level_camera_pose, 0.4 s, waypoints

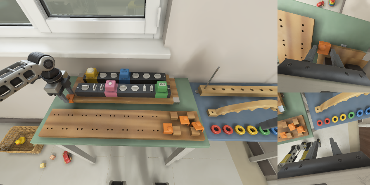R 397 335 142, 1 99 17, 100 -1 -2, 40. L -351 478 357, 0 100 0, 3 0 100, 46. Base. Head 2 52. Camera 541, 0 78 62, 100 0 0
R599584285501599517600499498040 L412619339500600500503500600046 B500500500 E500500

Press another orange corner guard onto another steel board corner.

L418606338500600504512496599046
